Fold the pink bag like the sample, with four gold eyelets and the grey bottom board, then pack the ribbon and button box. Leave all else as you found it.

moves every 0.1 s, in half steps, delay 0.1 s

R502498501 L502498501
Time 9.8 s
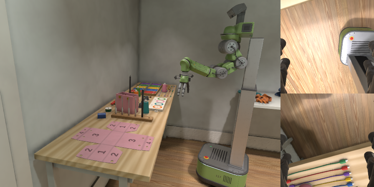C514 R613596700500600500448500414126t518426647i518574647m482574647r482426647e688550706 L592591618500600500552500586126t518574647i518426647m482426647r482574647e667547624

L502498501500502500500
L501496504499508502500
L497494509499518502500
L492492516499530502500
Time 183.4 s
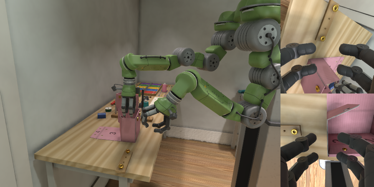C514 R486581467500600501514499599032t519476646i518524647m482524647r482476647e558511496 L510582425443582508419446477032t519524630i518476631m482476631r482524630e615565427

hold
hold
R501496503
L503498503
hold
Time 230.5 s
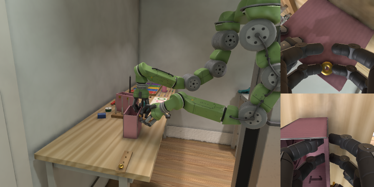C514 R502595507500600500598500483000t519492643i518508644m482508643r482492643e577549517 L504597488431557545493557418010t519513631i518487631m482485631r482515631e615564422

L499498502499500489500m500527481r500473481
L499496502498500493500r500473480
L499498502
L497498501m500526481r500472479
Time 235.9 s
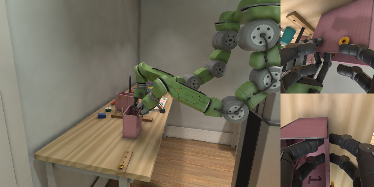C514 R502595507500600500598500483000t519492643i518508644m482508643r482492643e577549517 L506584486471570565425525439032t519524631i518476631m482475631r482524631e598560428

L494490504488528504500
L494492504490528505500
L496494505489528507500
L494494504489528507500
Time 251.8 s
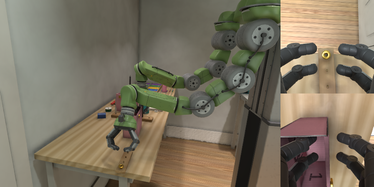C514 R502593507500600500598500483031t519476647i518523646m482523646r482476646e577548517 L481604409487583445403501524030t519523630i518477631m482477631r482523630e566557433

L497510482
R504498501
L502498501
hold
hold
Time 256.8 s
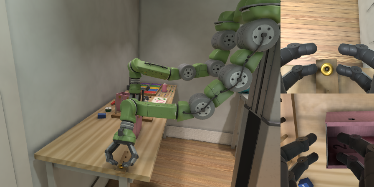C514 R493590516500600501484501401031t519476647i518523646m482523646r482476646e570534520 L481616405486579440403501523030t519523630i518477631m482477631r482523630e566559432

L502498501
hold
Rt500503500i500498500m500498500r500502500 Lt500496500i500503500m500503500r500498500
Rt500505500i500496500m500496500r500505500 Lt500494500i500505500m500505500r500495500
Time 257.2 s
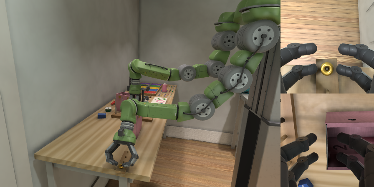C514 R493591516500600501484501401031t519476647i518523646m482523646r482476646e570535520 L481616405486579440403500524029t519523630i518477631m482477631r482522630e566560432

Rt500505500 Li500505500m500505500
Rt500505500i500496500m500496500r500505500 Lt500497500i500505500m500505500r500495500
Rt500505500i500496500m500496500r500505500 Lt500498500i500505500m500505500r500495500
Rt500505500i500496500m500496500r500505500 Lt500498500i500505500m500505500r500495500
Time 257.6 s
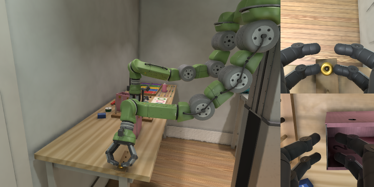C514 R493591516500600501484501401020t519483647i518519646m482519646r482481646e570535520 L481616405486579440403500524018t519517630i518483631m482483631r482517630e566560432

Rt500505500i500496500m500496500r500505500 Lt500497500i500503500
Rt500505500i500496500m500496500r500505500 Lt500501500i500501500m500501500r500499500
Rt500505500i500496500m500496500r500505500 Lt500500499i500503498m500505497r500496497
Rt500505500i500496500m500496500r500505500 Lt500498498i500506497m500508496r500493496
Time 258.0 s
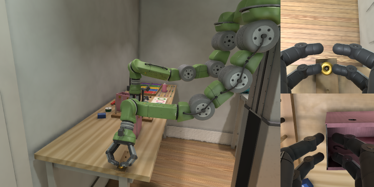C514 R493591516500600501484501401009t519489647i518514646m482514646r482487647e570535520 L481616405486579440403500524013t519515630i518487631m482484631r482516631e566560432

Rt500505500i500496500m500496500r500505500 Lt500496498i500507496m500509495r500491495
Rt500505500i500496500m500496500r500505500
Ri500496500m500496500r500505500 L502498501t500499499
Rt499500500i500495500m500496500 L502488501
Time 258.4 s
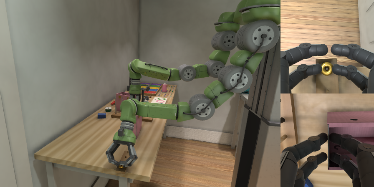C514 R493591516500600501484501401000t519494647i518510647m482510646r482493647e570535520 L481616405486579440403500524003t519512628i518493627m482484631r482516631e566560432

Rt500505497i500494497m500494497r500506497 L502476501
Rt500514493i500482491m500483491r500517490 L502470501
Rt500522488i500473484m500473484r500528482 L506468502502498501500
Rt500522487i500471482m500471482r500529481 L511462504509492503500
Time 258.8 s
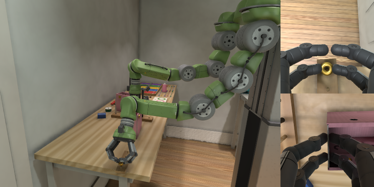C514 R493591516500600501484501401000t518496646i518508646m482508646r482495646e570535520 L481612405486579440403500524003t519512628i518494626m482484631r482516631e566559432

Rr500528482 L522460509517484506500
L529464520521480507500
Rm500472483 L532470532523476506500
L534476543527474507500
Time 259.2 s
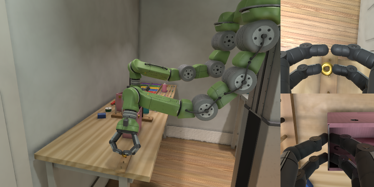C514 R493591516500600501484501401000t518497646i518508646m482508645r482496645e570535520 L485604408488585449401494512003t519512628i518494626m482484631r482516631e569560431

L538480551529474508500
L539486553527474507500
L537486552527474507500
R504500501 L536486552527474507500
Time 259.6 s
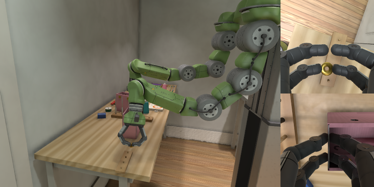C514 R493591516500600501484501401000t518497646i518508646m482508645r482496645e570535520 L493601419491593465401488492003t519512628i518494626m482484631r482516631e573559431

R504502501 L536486550527474507500
R502502501 L538486551527474507500
R502504501 L537486552527476507500
L536488552525476506500
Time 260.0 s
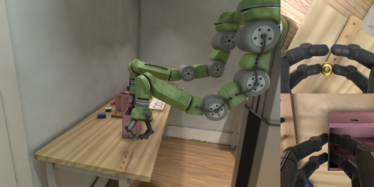C514 R493591517500600501484501401000t518497646i518508646m482508645r482496645e570535520 L500598430490598482405485471003t519512628i518494626m482484631r482516631e579559430

L534490549525476506500
L530490548525476506500
L529490547525478506500
L524492548525478506500
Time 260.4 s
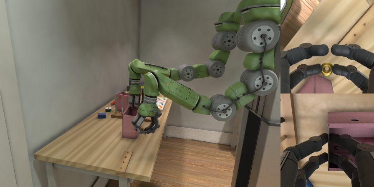C514 R493591517500600501484501401000t518497646i518508646m482508645r482496645e570535521 L507596441487599498413488453003t519512628i518494626m482484631r482516631e586559430

L522492547527476507500
L520494549527476507500
L517494550527476507500
L515496551528476509500
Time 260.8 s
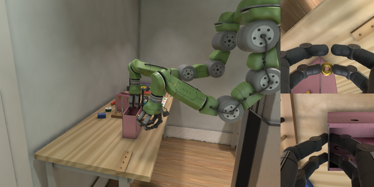C514 R493591517500600501484501401000t518497646i518508646m482508645r482496645e570535520 L511594451481597514423494437003t519512628i518494626m482484631r482516631e593560429

L512498552528474509500
L510498552528474509500
L508500551527476507500
L506500551527476507500
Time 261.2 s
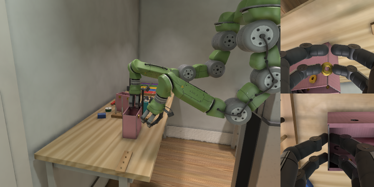C514 R493591517500600501484501401000t518497646i518508646m482508645r482496645e570535521 L513594463471591529436504423003t519512628i518494626m482484631r482516631e601562428

L506500551527476509500
Rt500520488i500470481r500527483 L507500549527476509500
L507500549527476509500
L507500549527476509500
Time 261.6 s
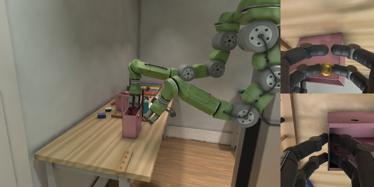C514 R493591517500600501484501401000t518497646i518508646m482508645r482496645e570535521 L514594474460583539450516415003t519512628i518494626m482484631r482516631e608564426

L507500549527476509500
L507500549527476509500
L507500549527476509500
L507500549527476509500i500499500
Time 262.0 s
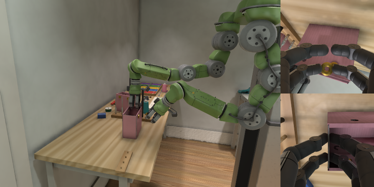C514 R493591517500600501484501401000t518497646i518508646m482508645r482496645e570535521 L514594484448572546465531412003t519512628i518494626m482484631r482516631e614565423

L507500549527476509500
L506500551527476509500
L506500551527476509500
L506500551527476509500
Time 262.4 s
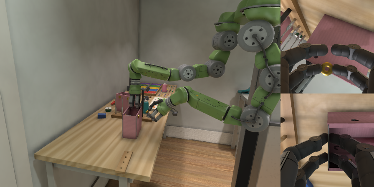C514 R493591517500600501484501401000t518497646i518508646m482508645r482496645e570535520 L515594495436560548479546414003t519512628i518493626m482484631r482516631e617566420

R504502501 L507498549524478510500
L504500531516486508500
L503500509
hold
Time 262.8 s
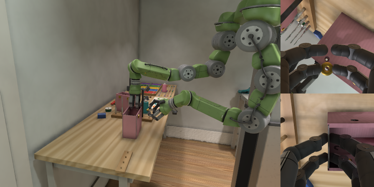C514 R493591517500600501484501401000t518497646i518508646m482508645r482496645e570535521 L516594503427549547487557419003t519512628i518493626m482484631r482516631e615567418

hold
hold
L491504508503504491500e489490513
L480512515508506484500
